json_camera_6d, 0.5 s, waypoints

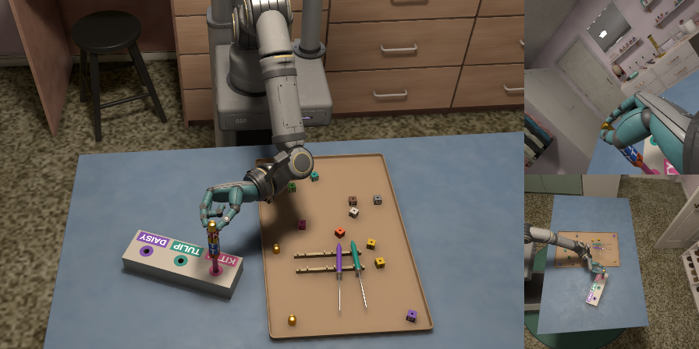R -87 87 1086, -24 72 -65, -97 -18 16, 3, tips 11 28 103, 14 51 105, 6 37 54. Base. Camera 1852, 0 -70 -71
{"arm": {"position": [-0.087, 0.087, 1.086], "rotation": [-0.003, -0.675, -0.738, -0.971, -0.175, 0.164], "gripper": 0.003, "thumb": [0.011, 0.028, 0.103], "index": [0.014, 0.051, 0.105], "middle": [0.006, 0.037, 0.054]}, "base": [0.000, 0.000, 0.000]}

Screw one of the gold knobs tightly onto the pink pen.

{"arm": {"position": [-0.085, 0.086, 1.088], "rotation": [-0.009, -0.671, -0.741, -0.975, -0.159, 0.156], "gripper": 0.000, "thumb": [0.012, 0.029, 0.104], "index": [0.013, 0.050, 0.105], "middle": [0.006, 0.038, 0.053]}, "base": [0.000, 0.000, 0.000]}
